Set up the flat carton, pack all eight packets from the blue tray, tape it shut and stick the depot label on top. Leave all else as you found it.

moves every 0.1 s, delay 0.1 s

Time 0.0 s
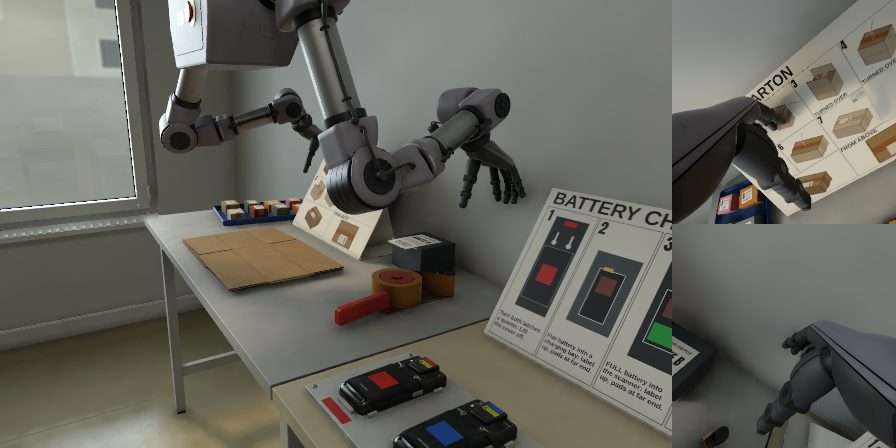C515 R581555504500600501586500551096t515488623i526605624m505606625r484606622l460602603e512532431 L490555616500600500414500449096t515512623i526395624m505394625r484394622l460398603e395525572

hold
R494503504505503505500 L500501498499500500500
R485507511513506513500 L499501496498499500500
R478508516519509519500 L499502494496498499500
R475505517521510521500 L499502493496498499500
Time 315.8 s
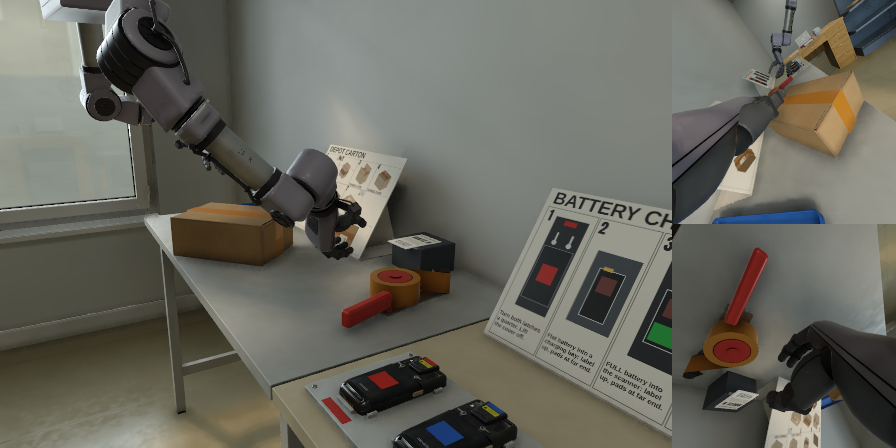C515 R510570486563526573449585513045t515516624i523577626m505577625r486578622l466578609e431487430 L405569625517596478440528575029t556396575i530358599m505347602r480356597l456378585e332506600

R493500505518521514500 Li500499498
R494500505518520514500 Li500498498
R494501504519520514500
R494501504519520514500 Li500499498
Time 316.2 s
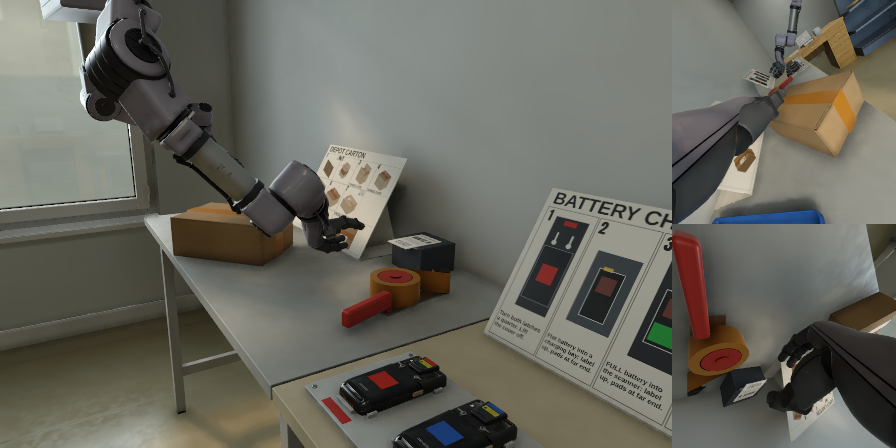C515 R508570487577523559443565549045t515516624i523577626m505577625r486578622l466578609e426490433 L405569625517596478440528575029t556396575i530358599m505347602r480356597l456378585e332506600

R494501503519519514500 Li500498498
R495501502519519514500
R496501501519519514500 Li500499498
R496502501520519514500 Li500498498
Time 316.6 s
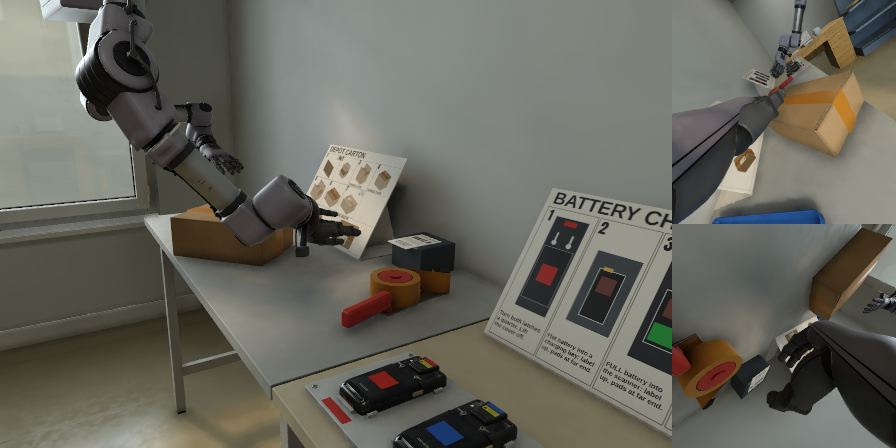C515 R506570488586526543450537578045t515516624i523577626m505577625r486578622l466578609e420493436 L405569625517596478440528575030t556396575i530357597m505347602r480356597l456378585e332506600

R495502501520518514500
R495503500521518514500 Li500499498
R496503500520518514500 Li500498498
R496504499521519513500
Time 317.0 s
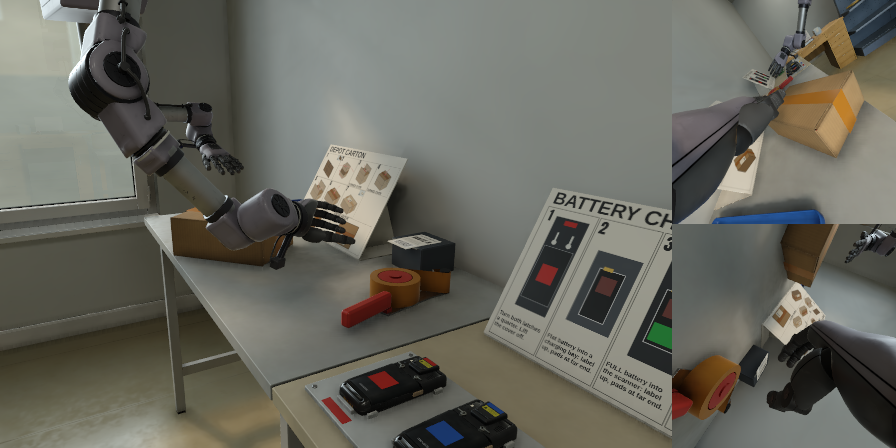C515 R505572487589535529468502595045t515516624i523577626m505577625r486578622l466578609e415496440 L405569625517596478440528575029t556396575i530358599m505347602r480356597l456378585e332506600

R497504500521518513500 Li500499498
R496505499521518513500 Li500498498
R497506499521518512500
R496507499522518512500 Li500499498
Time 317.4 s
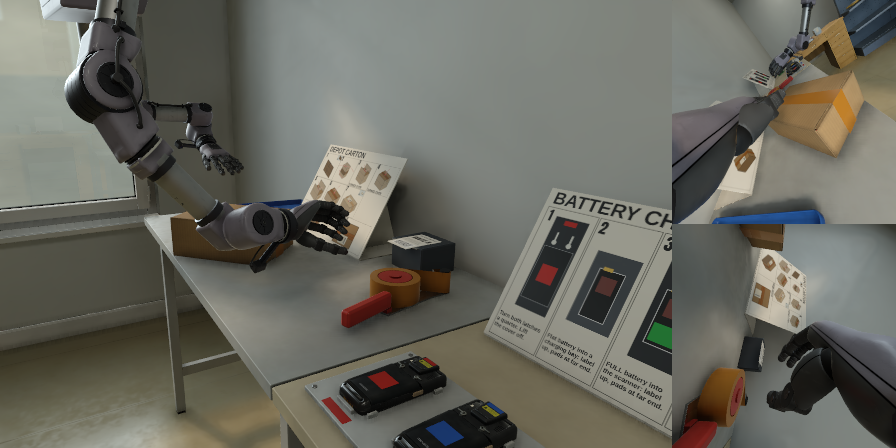C515 R503574486588545518496470595045t515516624i523577626m505577625r486578622l466578609e410499444 L405569625517596478440528575029t556396575i530358599m505347602r480356597l456378585e332506600

R496507499522517512500 Li500498498
R496507498522517512500
R497508498522517511500 Li500499498
R497508499523517511500 Li500498498
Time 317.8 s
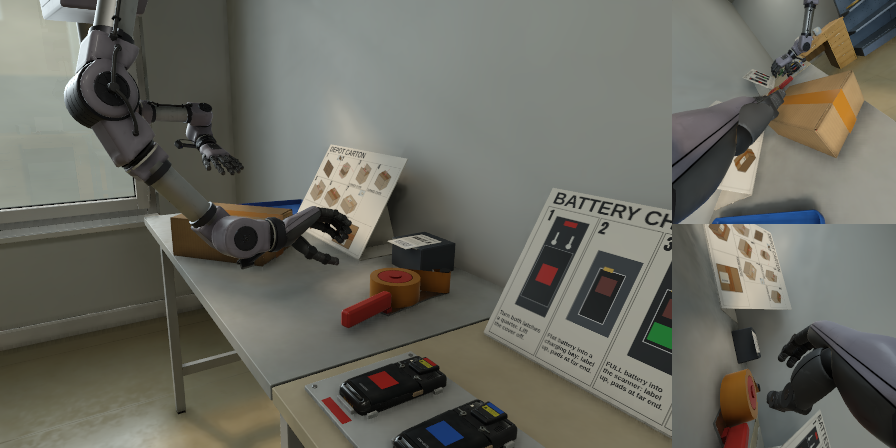C515 R501577485583555513525443579045t515516624i523577626m505577625r486578622l466578609e406501449 L405569625517596478440528575030t556396575i530357597m505347602r480356597l456378585e332506600

R497509500523517511500
R497509501523517510500 Li500499498
R497510501523517510500 Li500498498
R497510501523517510500
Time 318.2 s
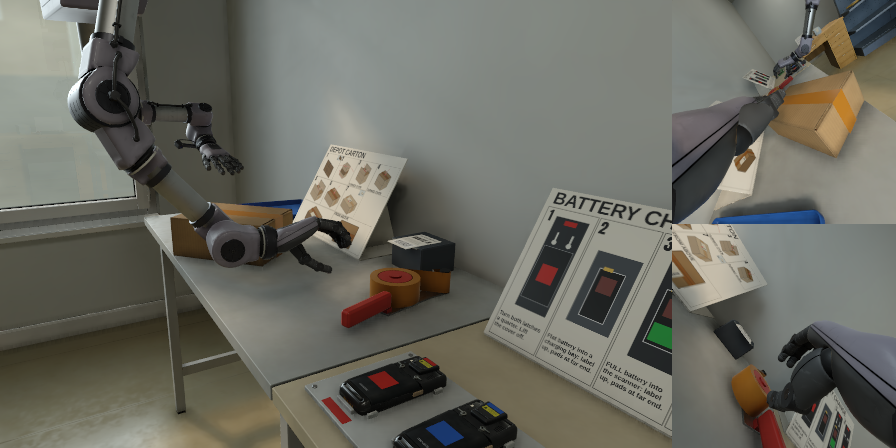C515 R500581485577563514550428548045t515516624i523577626m505577625r486578622l466578609e404504455 L405569625517596478440528575029t556396575i530358599m505347602r480356597l456378585e332506600

R497511502524517509500 Li500499498
R498508502517512506500 Li500498498
R499504501507506503500
Li500499498
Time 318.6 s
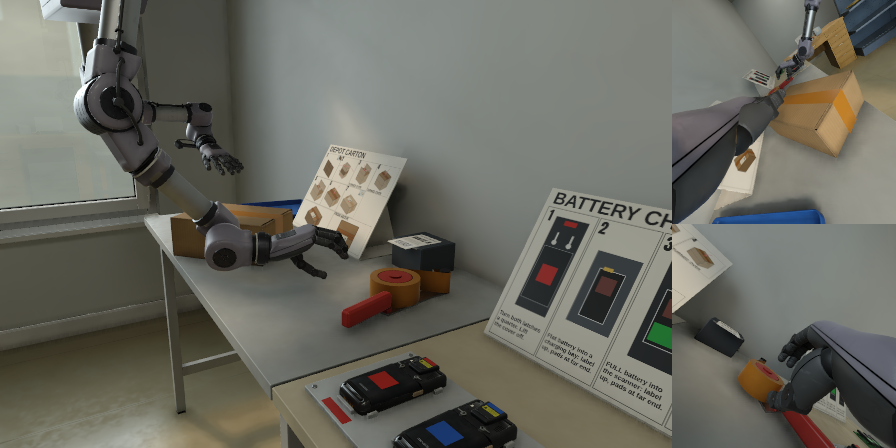C515 R499585486573567517565425515045t515516624i523577626m505577625r486578622l466578609e403506461 L405569625517596478440528575029t556396575i530358599m505347602r480356597l456378585e332506600

Li500498498
R500500500500500500500
Li500499498 B503497506
Li500498498 B509492521
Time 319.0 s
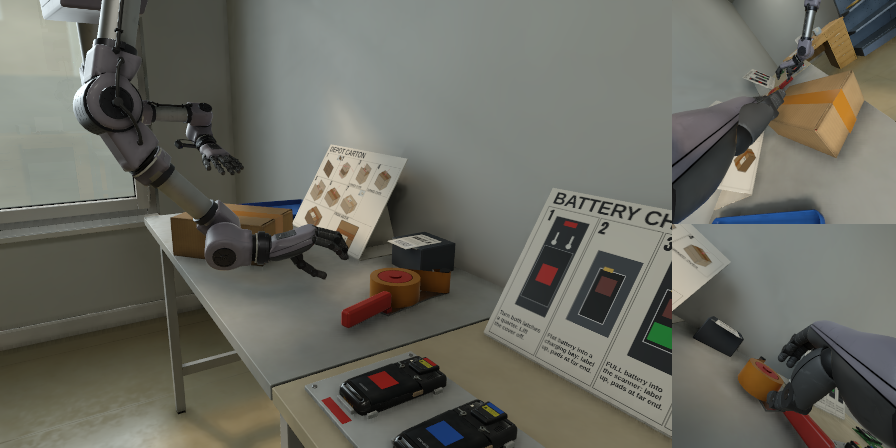C515 R499585486572567517565426515045t515516624i523577626m505577625r486578622l466578609e403506460 L405569625517596478440528575030t556396575i530357597m505347602r480356597l456378585e332506600

B518485540
Li500499498 B525479555
Li500498498 B530475564
B530475565
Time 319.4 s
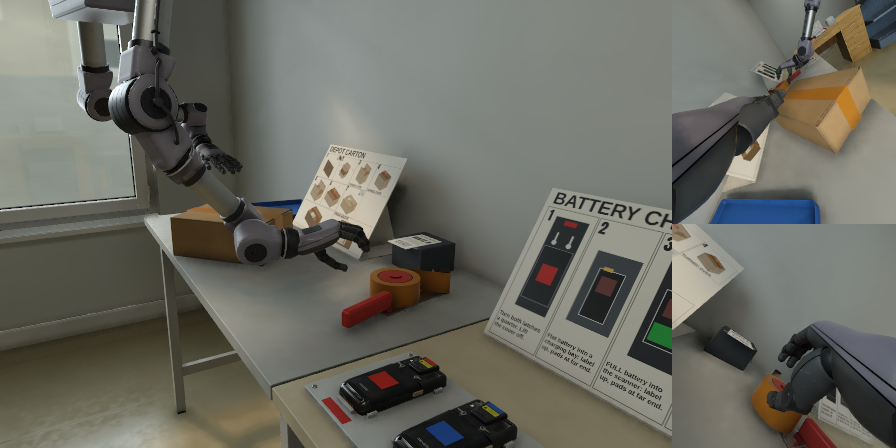C515 R513585501570567525563426523045t515516624i523577626m505577625r486578622l466578609e418506464 L403569628520596480432528568029t556396575i530358599m505347602r480356597l456378585e333506596

Li500499498 B528476560
Li500498498 B522481549
B514488531
Li500499498
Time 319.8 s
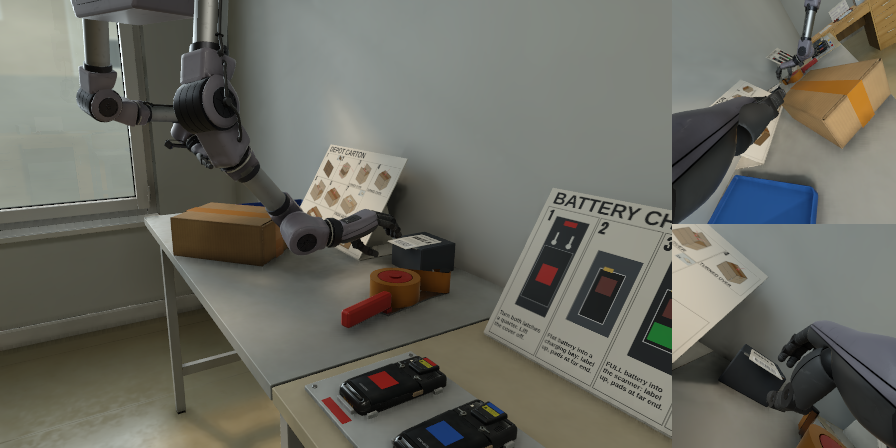C515 R529585524565567536558426532045t515516624i523577626m505577625r486578622l466578609e442506472 L401569631523596484422528556029t556396575i530358599m505347602r480356597l456378585e337506588

Li500498498
hold
Li500499498
Li500498498
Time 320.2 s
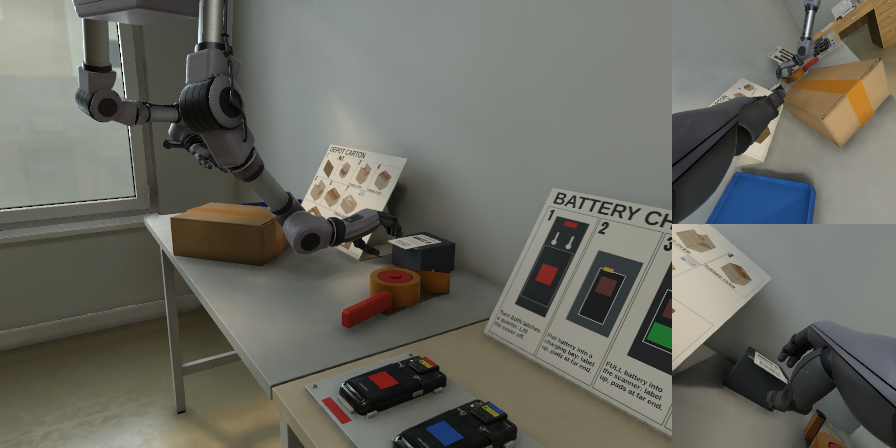C515 R529585525565567537558426533045t515516624i523577626m505577625r486578622l466578609e445506474 L400569631522596484421528555030t556396575i530357597m505347602r480356597l456378585e337506588

hold
Li500499498
Li500498498
hold
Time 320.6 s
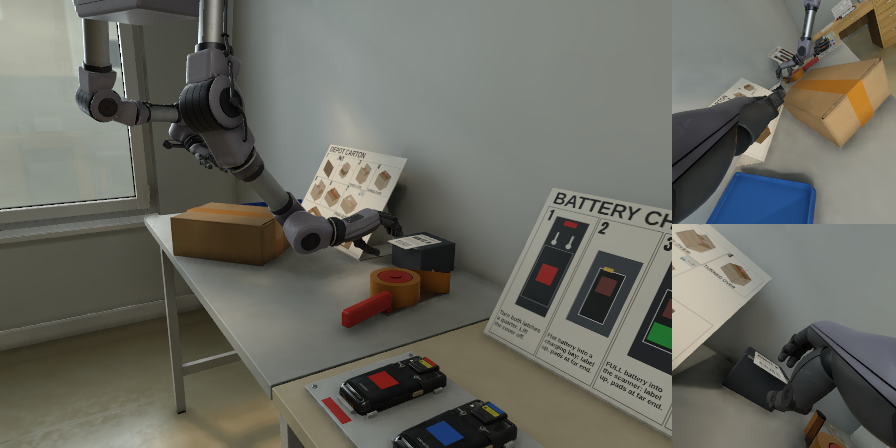C515 R529585525565567537558426533045t515516624i523577626m505577625r486578622l466578609e445506474 L400569632522596484421528555029t556396575i530358599m505347602r480356597l456378585e337506588

Li500499498
Rt500501500i500499500l500499500 Li500498498
R500500502t500504500i500495500m500496500r500496500l501496500
R499500504t500505500m500495500r500495500l501495500 Li500499498
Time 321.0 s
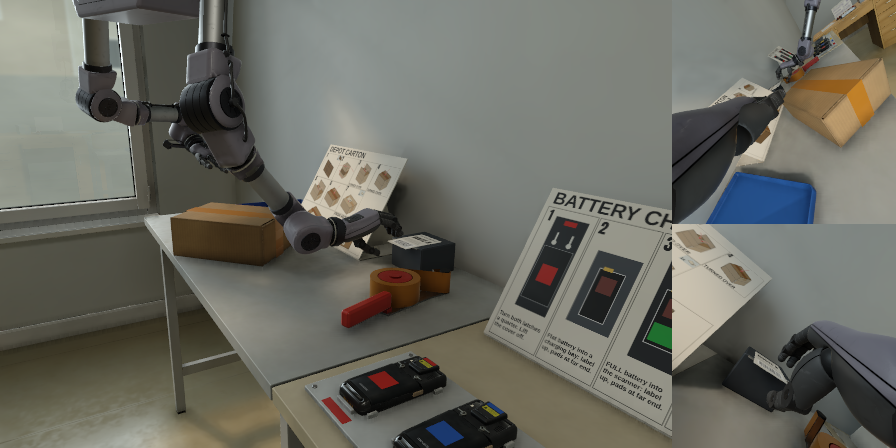C515 R529585525565567537558426533045t515517624i523576626m505577625r486578622l466577609e445506474 L400569632522596484421528555029t556396575i530358599m505347602r480356597l456378585e337506588

Rt500505500i499495500l501495500 Li500498498
Rt500504500i500496500m500495500r500495500l501496500
R500500500t500501500i500499500m500499500 Li500499498
Rt500509499i500495499m500498500 Li500498498
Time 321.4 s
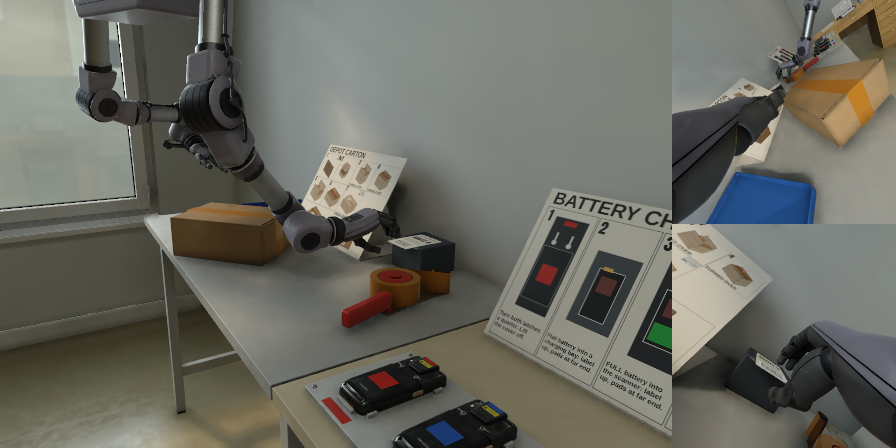C515 R529585526565567537558426533033t515522624i523570626m505571625r487571622l467571609e445506474 L400569632522596484421528555030t556396575i530357597m505347602r480356597l456378585e337506588

R501500501t500501500i500499500
R510503506t500503500i500497500 Li500499498
R522508513500501500500t500498500i500501500 Li500498498
R528508517t500499500i500501500
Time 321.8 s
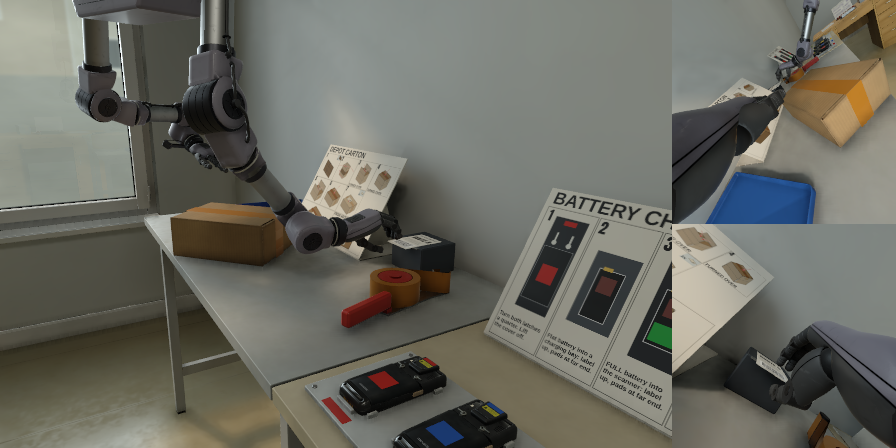C515 R531586528565567537558426533028t515525624i522568625m505570625r487570622l467570609e446506475 L400569631522596484421528555029t556396575i530358599m505347602r480356597l456378585e337506588

R525505514 Li500499498
R515503507 Li500498498
hold
Li500499498
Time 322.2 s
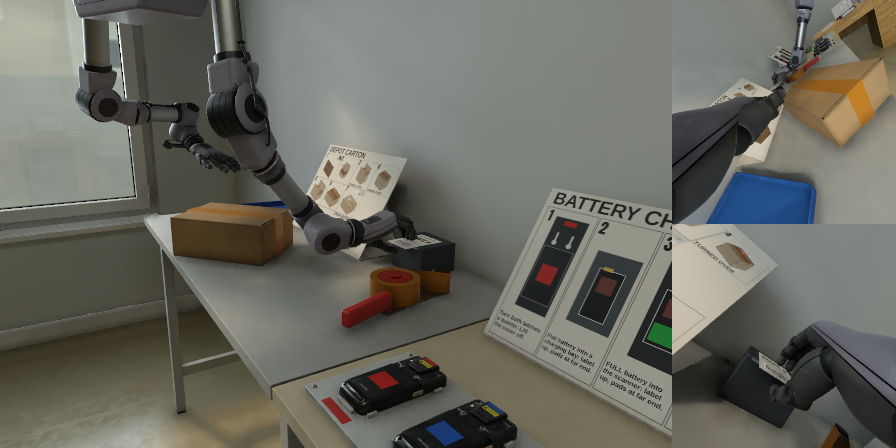C515 R540588532565567536558426532029t515525624i522569625m505570625r487570622l467570609e454509484 L400569632523596484421528555029t556396575i530358599m505347602r480356597l456378585e337506588

Li500498498
Rl500499500
Rt500503500i500496500m500496500r500496500l501496500 Li500499498
Rt500504500i500495500m500495500r500495500l501495500 Li500498498
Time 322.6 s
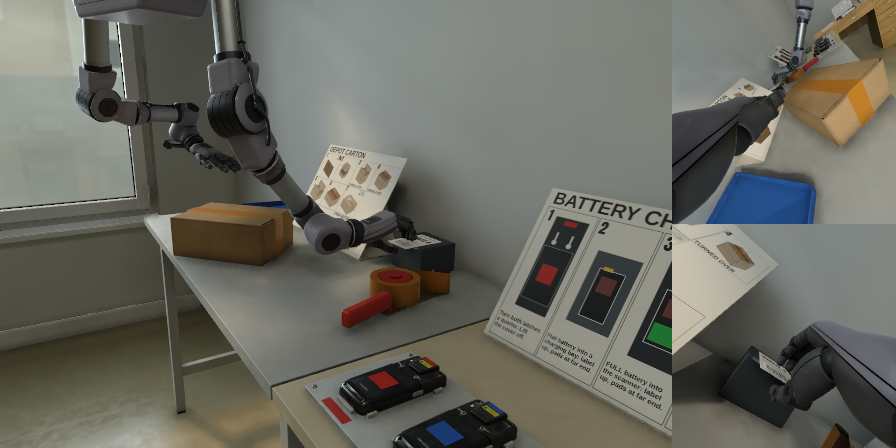C515 R540588532565567536558426532029t515525624i522569625m505570625r487570622l467570609e454509484 L400569632522596484421528555030t556396575i530357597m505347602r480356597l456378585e337506588

Rl501495500
Rt500503500i500495500m500495500r500495500l501495500 Li500499498
Rt500503500i500495500m500495500r500495500l501495500 Li500498498
Rt500503500i500495500m500495500r500495500l501495500
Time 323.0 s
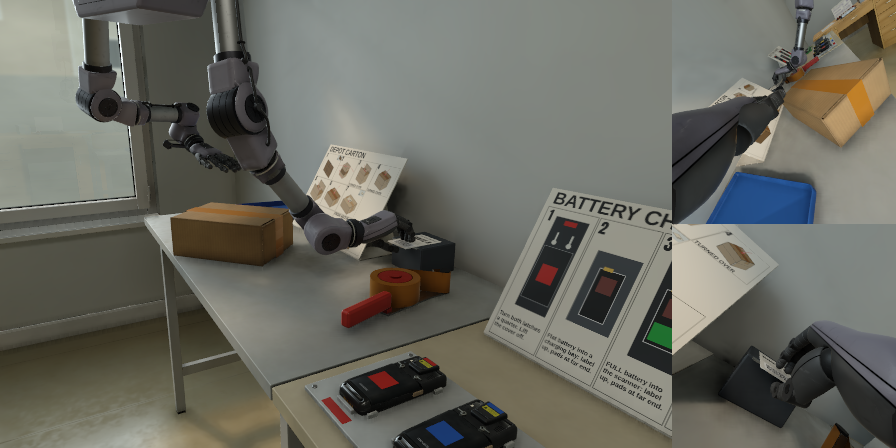C515 R540588532565567536559426532019t515529624i522563625m505563625r488564622l468564609e454509484 L400569632522596484421528555029t556396575i530358599m505347602r480356597l456378585e337506588

Rt500503500i500495500m500495500r500495500l501495500 Li500499498
Rt500504500i500495500m500495500r500495500l501495500 Li500498498
Rt500504500i500495500m500495500r500495500l501495500
Rt500504500i499494500m500495500r500495500l501494500 Li500499498
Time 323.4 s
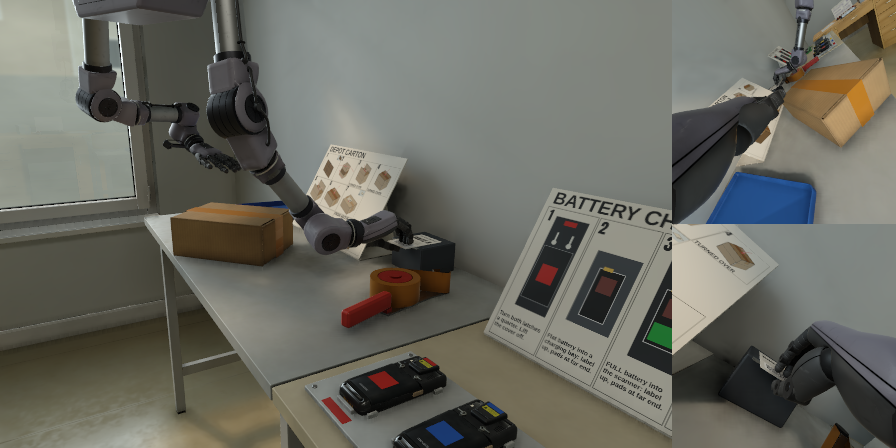C515 R540588532565567536559426532009t515533624i521557626m505557625r488557622l470557610e454509484 L400569632522596484421528555029t556396575i530358599m505347602r480356597l456378585e337506588

Rt500505500i499494500m500500499r500495500 Li500498498
Rt500502499i500498499m500499499r500495500l501496500
Rt500507498i500496498m500497499r500496500 Li500499498
Rt501508497i500495497r500497500 Li500498498
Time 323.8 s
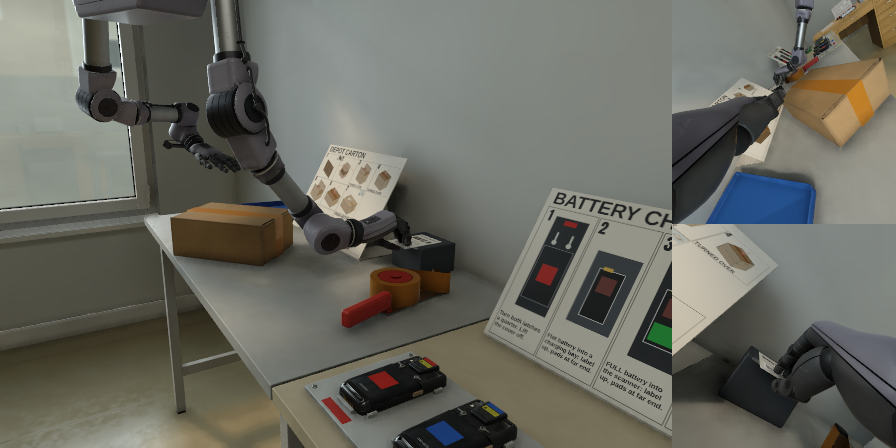C515 R540588532565567536558425532007t515533625i521555626m505556625r489552622l471552610e454509484 L400569631522596484421528555030t556396575i530357597m505347602r480356597l456378585e337506588

Rr500498499l500499500
R500501500m500498499 Li500499498
R495498498r500498499 Li500498498
R488492494
